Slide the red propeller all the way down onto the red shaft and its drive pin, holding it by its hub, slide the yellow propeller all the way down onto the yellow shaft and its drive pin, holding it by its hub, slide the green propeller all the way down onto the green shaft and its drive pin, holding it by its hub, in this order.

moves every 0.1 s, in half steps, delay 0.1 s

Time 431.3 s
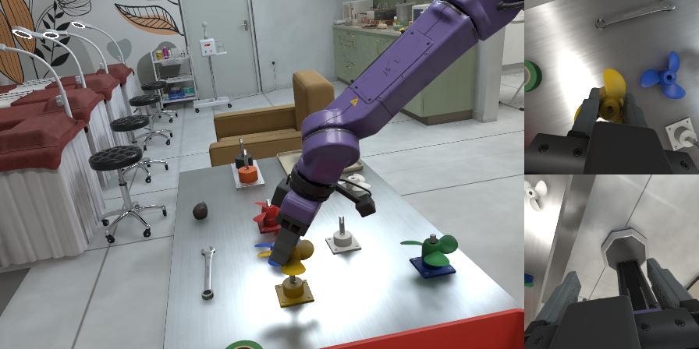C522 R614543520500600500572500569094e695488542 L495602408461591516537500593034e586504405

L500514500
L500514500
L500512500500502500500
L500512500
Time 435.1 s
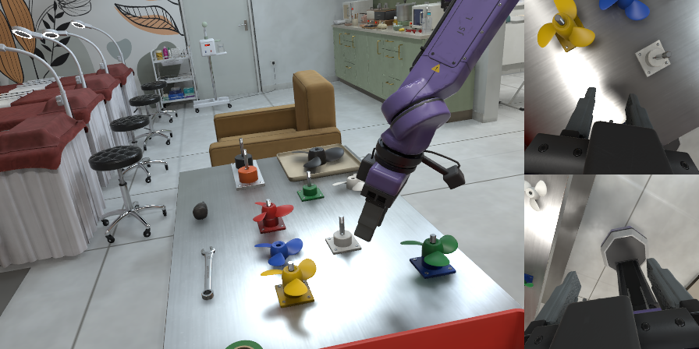C522 R614543520500600500572500569094e695488542 L538598415473595517554500584043e607481419

L620532521495514491500e527482545
L591542516495512491500e505496527
L556546508e486506512
L526536502e481510505
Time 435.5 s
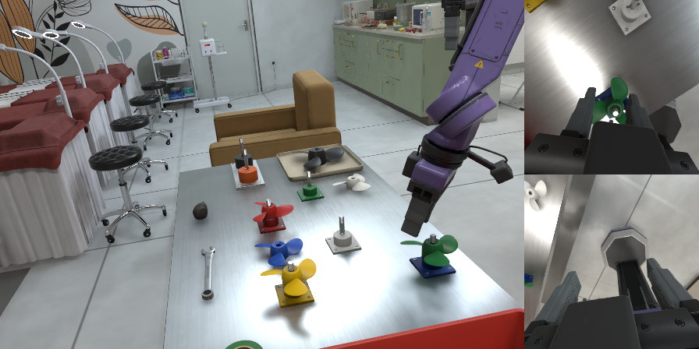C522 R614543520500600500572500569094e695488542 L556602418478596516560500580043e610479425

L510522500498502498500e484508501
L504510501e492504501
Le498502502
hold
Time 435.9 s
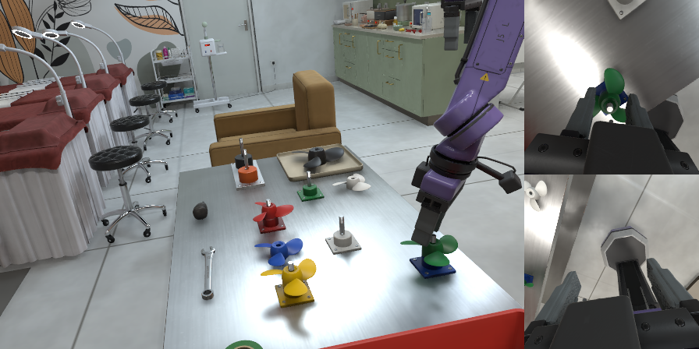C522 R613543520500600500572500569094e695488542 L558606418479597516561500579043e608480425

hold
L500502500
L500506500e491504503
L500514498e486508500
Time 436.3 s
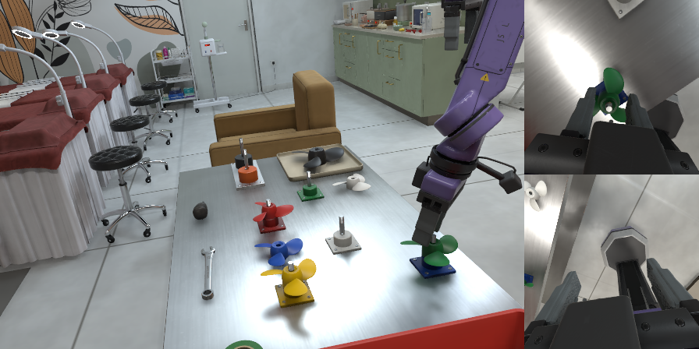C522 R614543520500600500572500569094e695488542 L558606418480597516561500579043e608480425

L500520498e480510499
L500524498e479514494
L500522500e479512494
L500520500e482512497
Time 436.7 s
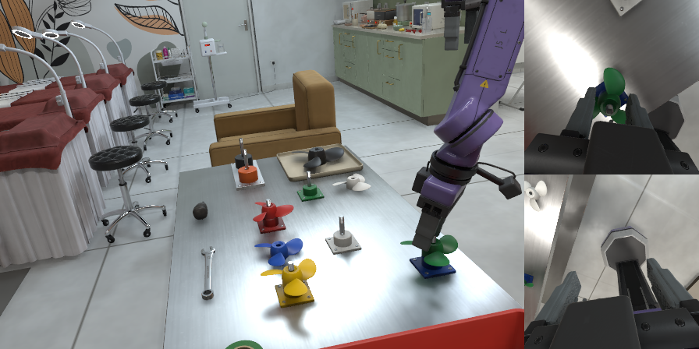C522 R614543520500600500572500569094e695488542 L558609418480597516561500579043e604482424

L500514500e486508500
Le492506501
hold
hold
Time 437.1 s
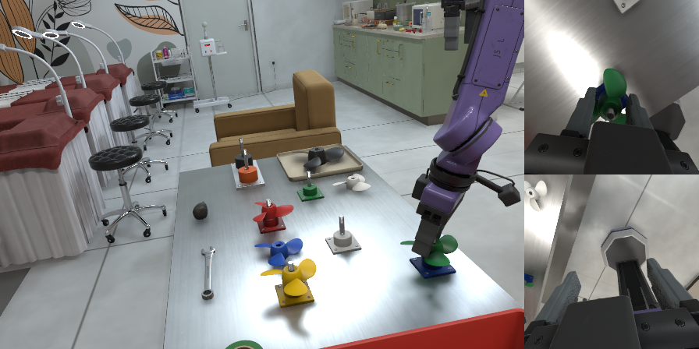C522 R614543520500600500572500569094e695488542 L558612418479597516561500579043e603483424

L500502500500500500495
hold
L500500500500500500495
hold
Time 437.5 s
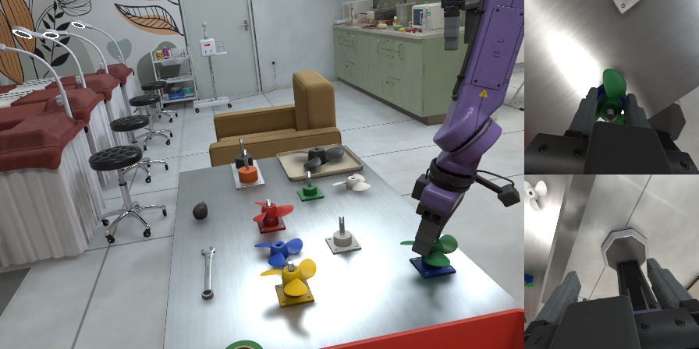C522 R614543520500600500572500569094e695488542 L558612418479597516561500579035e603483424

L502500498500500500495
hold
L502500498500500500495
hold
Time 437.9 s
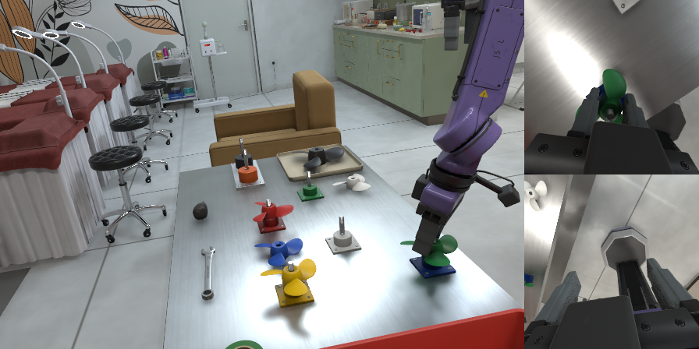C522 R614543520500600500572500569094e695488542 L558612418479597516561500579035e603483424

L502500498500500500504
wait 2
L500498500
L500494500
L500486500
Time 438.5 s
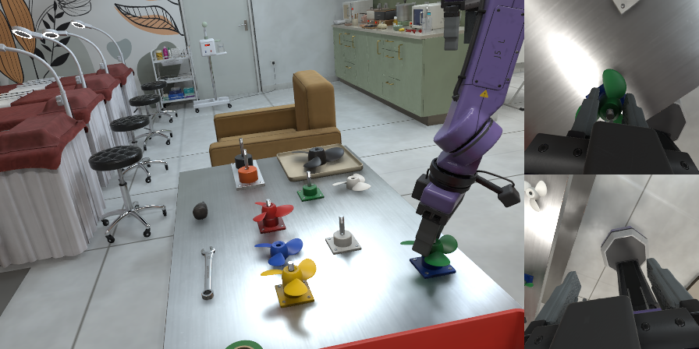C522 R614543520500600500572500569094e695488542 L558612418479596516561500579034e603483424

L500476500
L500468500
L500464500e522488546
L500462498e522490559
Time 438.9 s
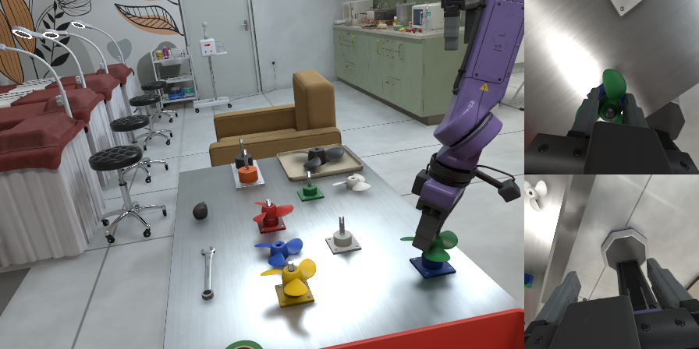C522 R614543520500600500572500569094e695488542 L558608418479597516561500579034e606481428

L500462500
L500462500
L500466500
L502474498e516494527
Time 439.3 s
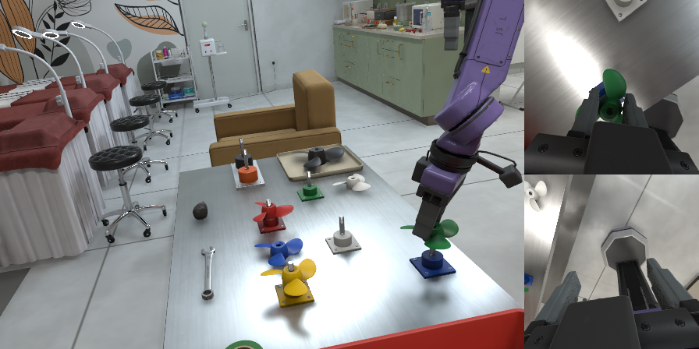C522 R614543520500600500572500569094e695488542 L558602418479597516561500579034e610479436

L502482500e508498524
L500490500e503502519
hold
hold
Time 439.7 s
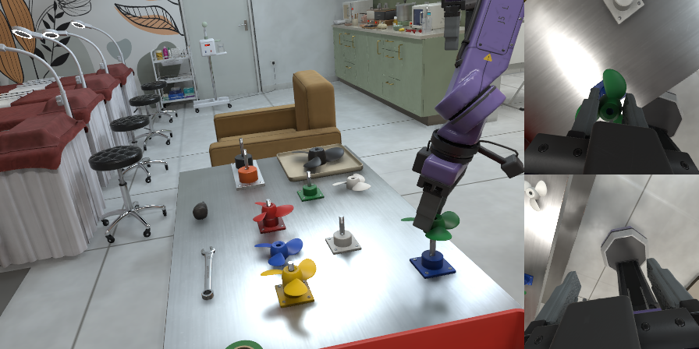C522 R614543520500600500572500569094e695488542 L558599418479597516561500579034e611479439

hold
hold
L496498510500504500500
L492496521500510500500
L483494542500520500500
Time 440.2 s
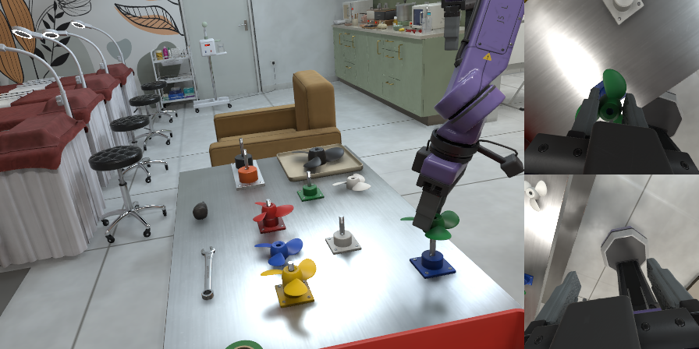C522 R614542520500600500572500569094e695488542 L558599419479597516562500578034e611479439

L473492564500528500500
L460488589500536500500
L451488609500542500500e495514544
L444488622500544500500e490518549
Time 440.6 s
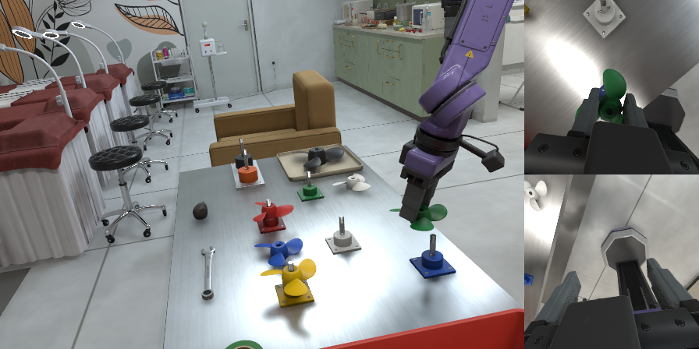C522 R614542520500600500572500569094e695488542 L553598429482597519573500568034e611480444

L441490630502544500500e485524550
L440492634502544500500
L440492634502544500500
L441496632502544500500
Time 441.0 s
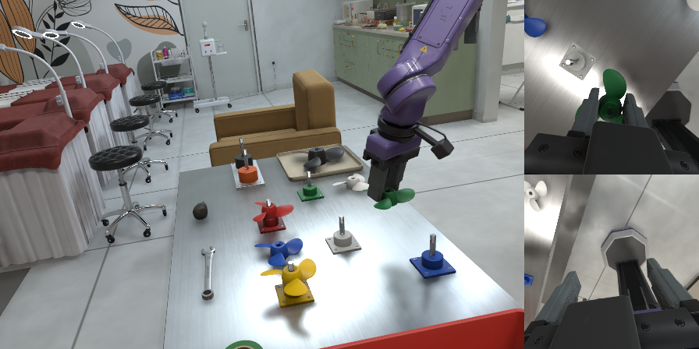C522 R614543520500600500572500569094e695488542 L544596449488597522588500548034e608485452

L441498632502544500500e467540539
L441500632502544500500e463546540
L441502632502544500500e461552540
L441506632502544500500e455558537
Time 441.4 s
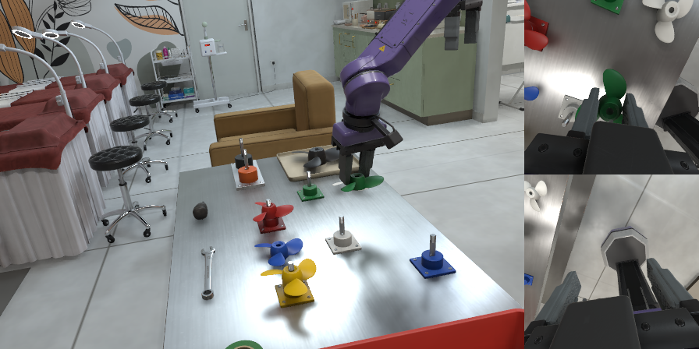C522 R614542520500600500572500569094e695488542 L534596470494597525597500526034e602491459

L439508630502544502500e452566534
L440510628502544502500e450576532
L442512624502544502500
L449512611502542500500
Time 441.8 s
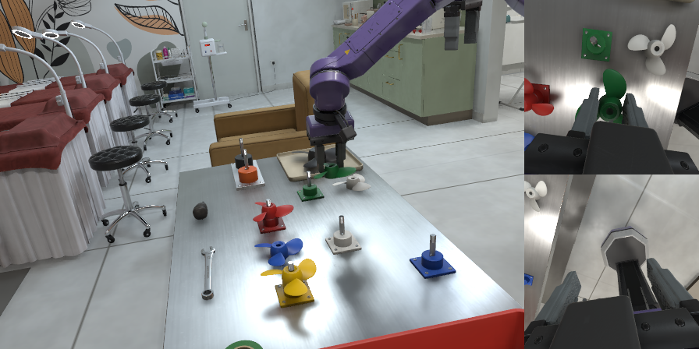C522 R614543520500600500572500569094e695488542 L525598490500597526600500501034e595503464

L457512594502540500500
L466508569502532502500
L476506547502522502500
hold
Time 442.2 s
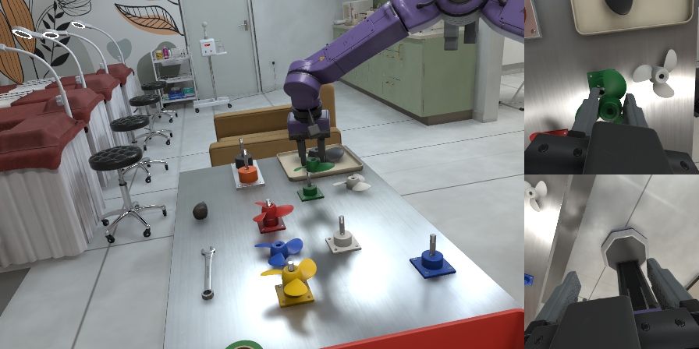C522 R613543520500600500572500569094e695488542 L518600505506597525598499480034e588515466

L494500511
L497498504500502500500
hold
L500500500
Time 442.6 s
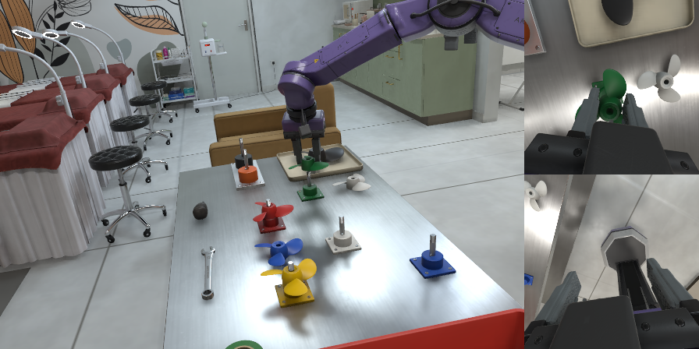C522 R614543520500600500572500569094e695488542 L517600507506596526597500477034e587517466

hold
hold
L500502498
L498506498
L498510498
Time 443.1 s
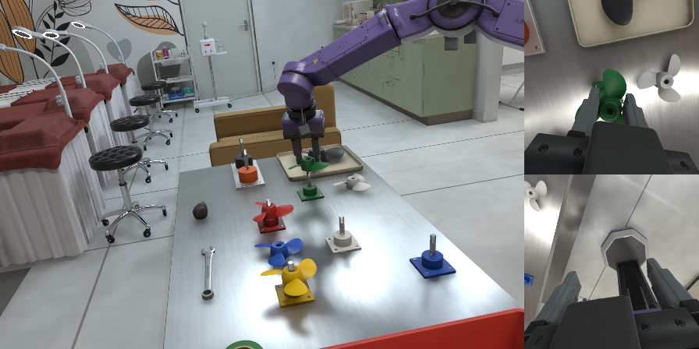C522 R614543520500600500572500569094e695488542 L517600507506597525597500477034e587517466

L498510498
L498510498
L500510498
L500510500
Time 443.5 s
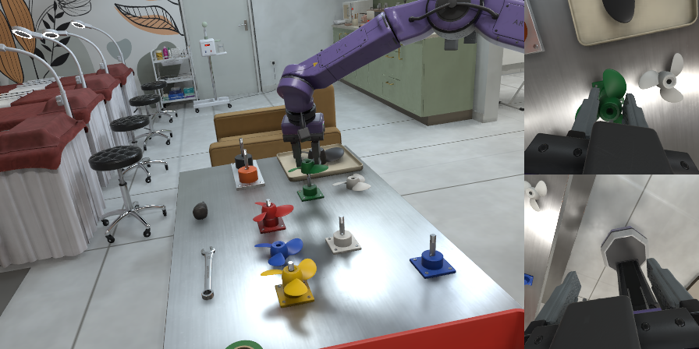C522 R614543520500600500572500569094e695488542 L517602507506597525597500477034e586518466

L500510500
L500512500
L500514500
L500514500
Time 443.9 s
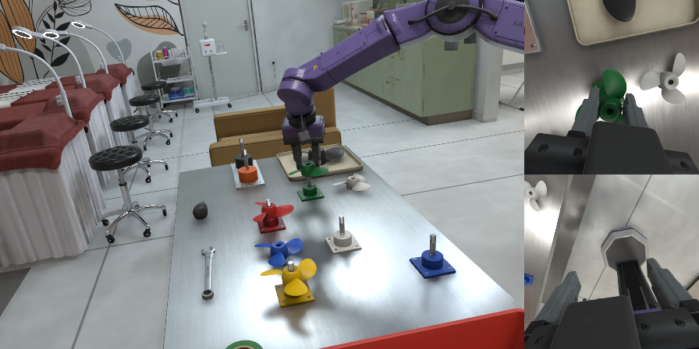C522 R614543520500600500572500569094e695488542 L517604507506597525597500477034e586519466

L500514498
L500514498
L500514498
L500514498
